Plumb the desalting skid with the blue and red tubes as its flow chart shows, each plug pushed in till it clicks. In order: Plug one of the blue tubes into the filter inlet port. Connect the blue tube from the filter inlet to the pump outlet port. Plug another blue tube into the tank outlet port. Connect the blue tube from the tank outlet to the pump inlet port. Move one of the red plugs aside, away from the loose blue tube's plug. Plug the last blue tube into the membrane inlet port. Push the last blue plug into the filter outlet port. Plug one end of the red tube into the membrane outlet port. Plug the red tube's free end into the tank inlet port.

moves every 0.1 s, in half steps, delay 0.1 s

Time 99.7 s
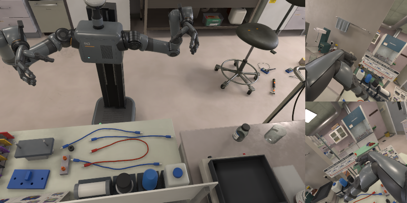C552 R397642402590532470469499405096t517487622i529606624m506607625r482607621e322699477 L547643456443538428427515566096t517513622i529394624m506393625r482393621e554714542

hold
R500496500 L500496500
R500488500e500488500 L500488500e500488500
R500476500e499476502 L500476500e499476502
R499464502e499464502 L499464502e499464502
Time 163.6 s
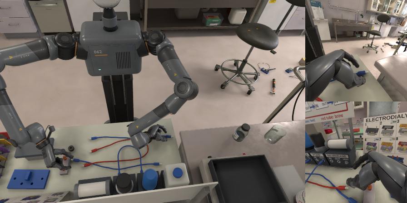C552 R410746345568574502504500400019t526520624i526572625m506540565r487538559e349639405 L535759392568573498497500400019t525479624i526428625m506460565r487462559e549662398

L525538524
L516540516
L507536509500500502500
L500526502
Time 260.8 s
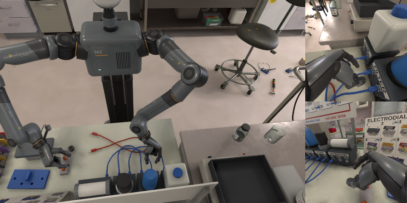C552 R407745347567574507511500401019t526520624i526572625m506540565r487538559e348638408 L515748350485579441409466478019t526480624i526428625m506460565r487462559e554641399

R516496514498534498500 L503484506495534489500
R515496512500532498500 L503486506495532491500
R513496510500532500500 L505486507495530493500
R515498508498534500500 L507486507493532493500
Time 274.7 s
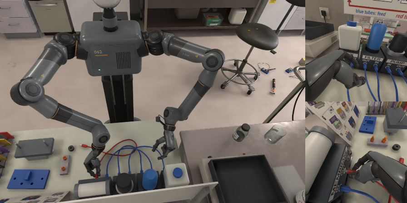C552 R446756336537576447410544501000t525540624i525565627m506540565r487538559e391648376 L523746359442574465448500585019t526480624i526428625m506460565r487462559e581643426

R502500486
R502498484
R502498482
R504498482
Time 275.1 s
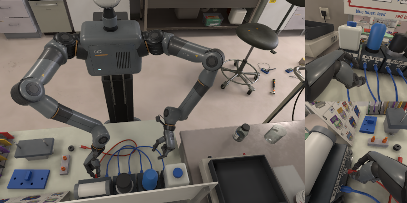C552 R446756335537577447410544501000t524541624i525566627m506540565r487538559e392648376 L523746359442574465448500585019t526480624i526428625m506460565r487462559e581643426

L502502498
hold
hold
hold
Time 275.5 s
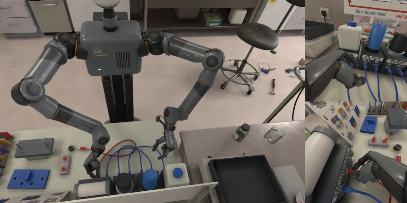C552 R446756334537577447410544502000t524541624i525566627m506540565r487538559e392648376 L523746359442574465448500585019t526480624i526428625m506460565r487462559e581643426

hold
hold
hold
hold
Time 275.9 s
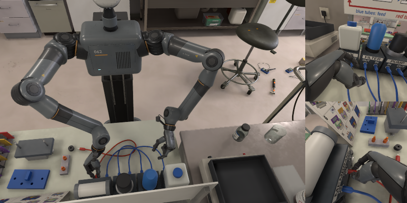C552 R446756334536577447410544502000t524541624i525566627m506540565r487538559e392648376 L523746359443574465448500585019t526480624i526428625m506460565r487462559e581643426

R503500496
R502500502
R500502502500500500500 L498500498
hold
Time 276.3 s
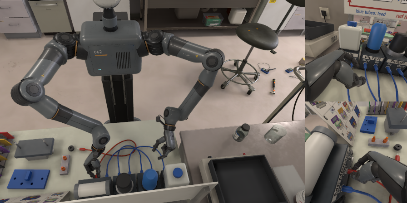C552 R446756334537576447410544501000t525541624i525566627m506540565r487538559e392648376 L523746359443574465448500585019t526480624i526428625m506460565r487462559e581643426

hold
hold
Rt503484500i501507499
Rt505486499
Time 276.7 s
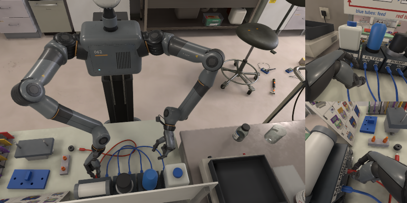C552 R446757334536576447410544502000t525540624i525566627m506540565r487538559e392648375 L523746359443574465448500585019t526480624i526428625m506460565r487462559e581643426

Rt507486498i501507499
Rt500490500i500502499
Rt497496501i500497499
Rt495499501i500496499 L500500500
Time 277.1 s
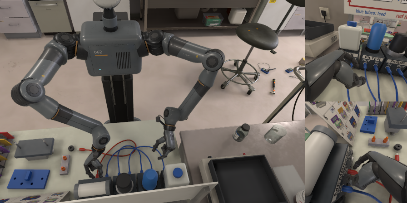C552 R446757334537576447410544501016t529524623i526572625m506540565r487538559e392648376 L523746359442574465448500585019t526480624i526428625m506460565r487462559e581643426

hold
hold
hold
R497508510
R494516517
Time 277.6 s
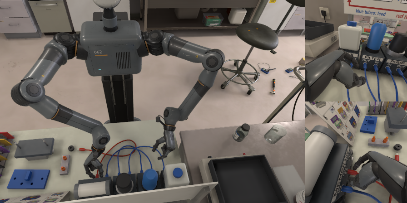C552 R446757334537576447410544501014t526524624i525569624m506540565r487538559e392648376 L523746359442574465448500585019t526480624i526428625m506460565r487462559e581643426

R494512513
hold
hold
hold
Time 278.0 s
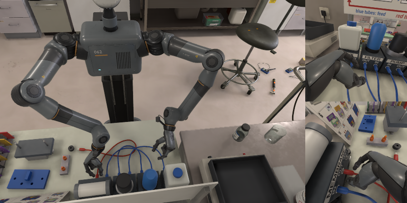C552 R445759337536577447410544501014t525524624i525569624m506540565r487538559e391650376 L523746359442574465448500585019t526480624i526428625m506460565r487462559e581643426

hold
Rt500507500i499493500
Rt499513500i499488498
Ri499487497
Rt500507500i499487496
Rt501510499i499487495
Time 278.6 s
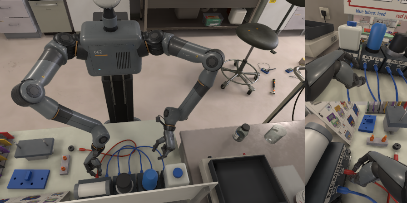C552 R445759337537576447410544501001t525532624i525560623m506540565r487538559e391650376 L523746359442574465448500585019t526480624i526428625m506460565r487462559e581643426

Rt501516497i499486494
Rt502521495
Rt502524492
hold
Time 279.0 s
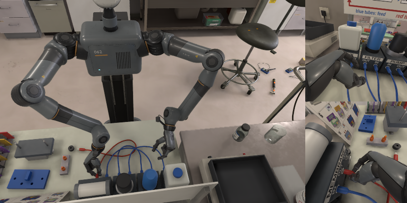C552 R445759337537576447410544501000t524533626i524558623m506540565r487538559e391650376 L523746359442574465448500585019t526480624i526428625m506460565r487462559e581643426

Rt502520493
hold
hold
R499498492
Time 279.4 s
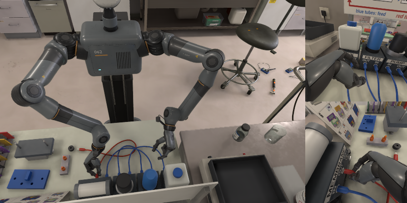C552 R445759337537576447410544501000t524536625i525560624m506540565r487538559e392650376 L523746359442574465448500585019t526480624i526428625m506460565r487462559e581643426

R500494484
R501494478
R502494474
R504494472t503501499
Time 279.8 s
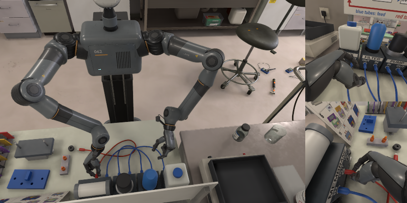C552 R445758336536577448410544502000t522537625i525561624m506540565r487538559e392649376 L523745359442574465448500585019t526480624i526428625m506460565r487462559e581643426

R506494471t506501498 L503502496
R508496471t508503497
R508500473t510510495
Rt509516494
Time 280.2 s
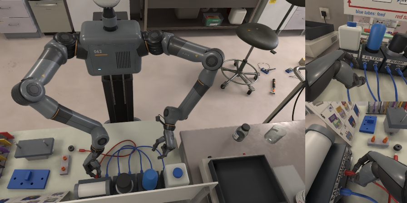C552 R445758335536577448410544502001t524531625i524557622m506540565r487538559e392649376 L523745359443574465448500585019t526480624i526428625m506460565r487462559e581643426

Rt508522493
R507496477
hold
hold
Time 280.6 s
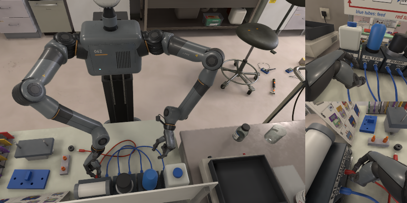C552 R445758335536577448410544502000t526534624i525559623m506540565r487538559e392649376 L523745359442574465448500585019t526480624i526428625m506460565r487462559e581643427

R503498476
R503498478
R501500492 L499504494
R499500504t499519493
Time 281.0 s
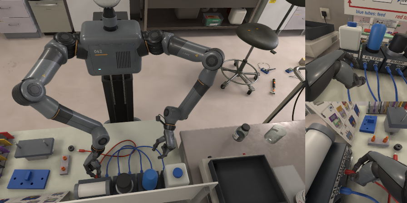C552 R445758335536577447410544502000t527534624i525559623m506540565r487538559e392649376 L523745359443574465448500585019t526480624i526428625m506460565r487462559e581643427

R499500508t496519493
R499500510t494520493
hold
hold
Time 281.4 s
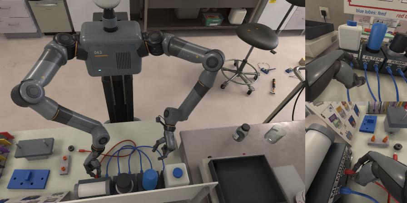C552 R445758335536576447410544501000t523536624i525559623m506540565r487538559e392649375 L523746358443574465448500585019t526480624i526428625m506460565r487462559e581643426

Rt499488500i501507499 L500498502
R499502506t508482500
Rt513481499i501507499
Rt507484500i501510501
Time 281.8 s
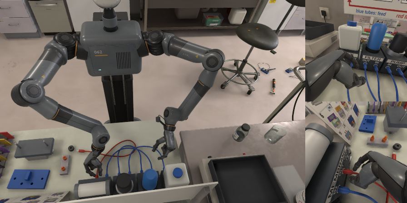C552 R445758336537577447410544501005t522530623i525563622m506540565r487538559e391649376 L523746359443574465448500585019t526480624i526428625m506460565r487462559e581643426

Rt499495500i501508502
Rt496501501i500505502
Rt497503501
Ri500499501
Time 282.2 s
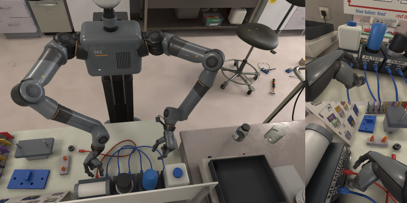C552 R445758336536576447410544502022t527519623i526573624m506540565r487538559e391649376 L523746358442574465448500585019t526480624i526428625m506460565r487462559e581643426

Rt499501500
R502500500 L502500502
hold
hold
R498476514500498500500 L475496503500504500500
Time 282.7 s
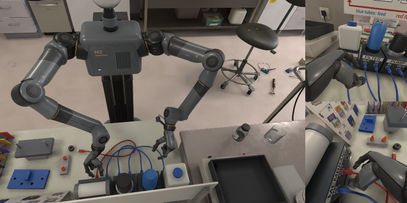C552 R445759336536576447410544502020t526520624i526572625m506540565r487538559e391649376 L523746359442574465448500585019t526480624i526428625m506460565r487462559e581643426

R495454525500494502500 L447494507500508500500
R488444527497484506500 L420492511500512500500
R483446524495474509500 L403492517500516500500
R481452518492468511500 L395492518500518500500
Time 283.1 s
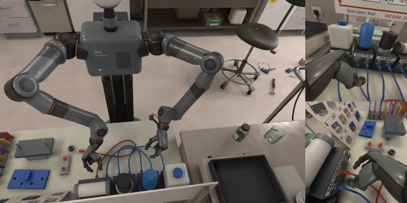C552 R444749341539577449409541493019t526520624i526572625m506540565r487538559e388643377 L510745361440574469454500589019t526480624i526428625m506460565r487462559e579644422

R480462511492466511500 L395492516500518500500
R475468507492466511500 L395492516500518502500
R471472506492466511500 L395494516500518502500
R467476506491464509500 L395496516500518500500
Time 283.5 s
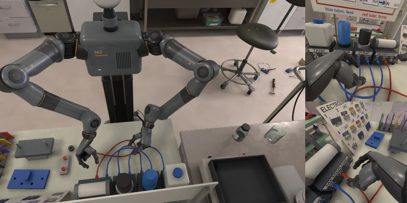C552 R440741344544578454410533471019t526520624i526572625m506540565r487538559e381635380 L490743364437574477465500594019t526480624i526428625m506460565r487462559e571647412

R463480503489464509500e435496536 L395496518500516500500
R460484501489466507500e432500541 L395498518500516500500
R458486498489466507500e442494543 L395500516500518500500
R460490499487466506500e443496545 L397506516500518500500
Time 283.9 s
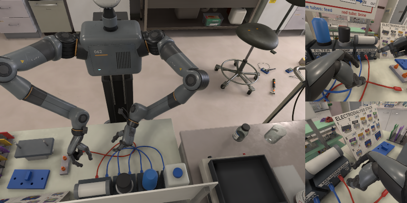C552 R431736345550577462421523443020t526520624i526572625m506540565r487538559e369632387 L464743369434574486479500598019t526480624i526428625m506460565r487462559e558651401

R460492499487466504500e434508556 L397508516500516502500e411510456
R460494499487466504500e433512564 L397512518500516502500e394498459
R458494498487464504500e438514568 L397518518500518500500e378486465
R456496498486464502500 L401532517500518500500e378492475
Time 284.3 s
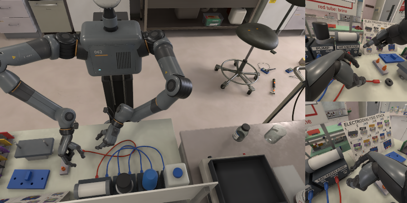C552 R424735344555577467436514425020t526520624i526572625m506540565r487538559e356632399 L445745372432573494490500600019t526480624i526428625m506460565r487462559e538652391

R456498496486466500500 L413544514500516500500e400520490
R458502496486466500500e464512556 L440550510500510500500e447548503
R460506495488466500500e469516550 L471548504500504500500e483554508
R458516498492476501500e484514528 L492530503
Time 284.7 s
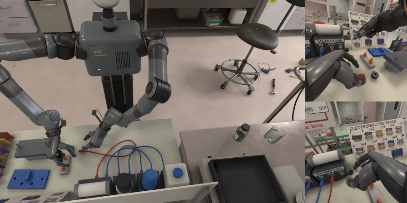C552 R412735344562574476460503408020t526520624i526572625m506540565r487538559e346635412 L425755375432574502502500600019t526480624i526428625m506460565r487462559e518656389

R462522497494486499500e492512511
R478516497 L502500500
R492506501
R500498500500498500500
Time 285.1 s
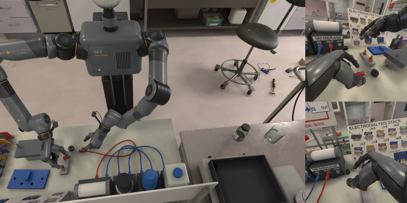C552 R406738344564574479469500405019t526520624i526572625m506540565r487538559e343637416 L425758375432574502502500600019t526480624i526428625m506460565r487462559e517661389

R502498500
hold
hold
hold
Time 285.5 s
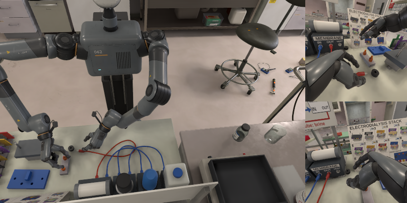C552 R406738344564574479470500405019t526520624i526572625m506540565r487538559e343637416 L425758375432573502502500600019t526480624i526428625m506460565r487462559e517661389

L491508491500502500500
L482516483500506500500
L480528481500508500500
L482540481500506500500
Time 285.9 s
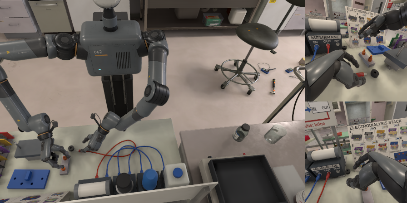C552 R406738344564574479470500405019t526520624i526572625m506540565r487538559e343637416 L422760373432574504505500600019t526480624i526428625m506460565r487462559e516662390

L489542490500504500500
L497534495
L500522498
L500514500
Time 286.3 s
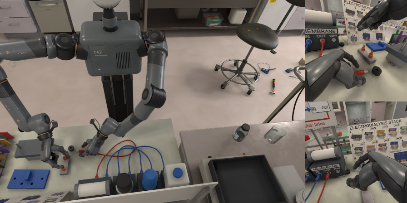C552 R406738344564574479470500405019t526520624i526572625m506540565r487538559e343637416 L420768371432574505508500600019t526480624i526428625m506460565r487462559e513669392

hold
hold
L500504500t499500500
L500506500t498500500
Lt497500500
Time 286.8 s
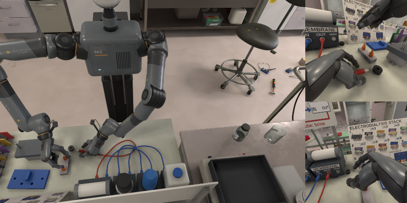C552 R406738344564574479470500405019t526520624i526572625m506540565r487538559e343637416 L420769371432573505508500600019t526480624i526428625m506460565r487462559e513671392

hold
Lt496500500
Lt495500500i500499499
hold
Lt494499500
hold
Lt494499500i500500501
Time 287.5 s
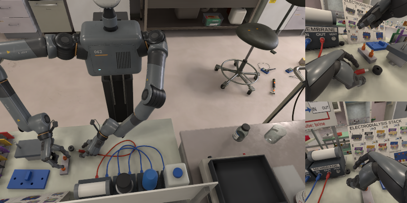C552 R406738344564574479470500405019t526520624i526572625m506540565r487538559e343637416 L420769371432573506508500600019t526480624i526428624m506460565r487462559e513671392

Lt494500500i500501501
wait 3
Lt495501501
hold
L502508500t496501501
hold
Lt496501500
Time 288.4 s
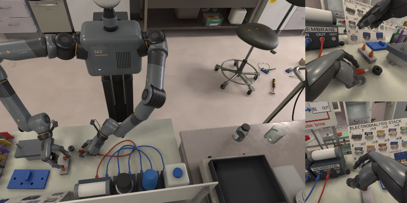C552 R406738344564574479470500405019t526520624i526572625m506540565r487538559e343637416 L420769371432573506508500600019t525479624i526428625m506460565r487462559e513671392

Lt496498500i499507500
Lt495490500i499507501
Lt493480499i499507501
Lt491481498i499507500
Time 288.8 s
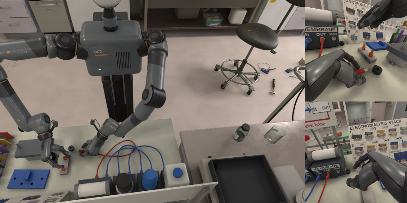C552 R406738344564574479470500405019t526520624i526572625m506540565r487538559e343637416 L420769371432573506508500600014t526477625i525433626m506460565r487462559e513671392

Lt489485498i499507500
Lt489491498i499508499
L503510494498500498500i499509497
Lt492493498i499509497
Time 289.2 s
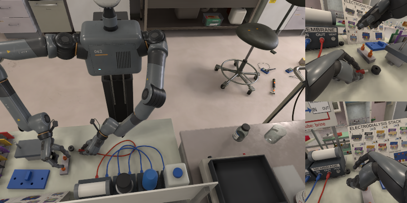C552 R406738344564574479470500405019t526520624i526572625m506540565r487538559e343637416 L420768372432573506508500600000t523466625i525439626m506460565r487462559e513671392

Lt494493498
R503502496 Lt496492498i499507498
Lt498493498
Lt499493498
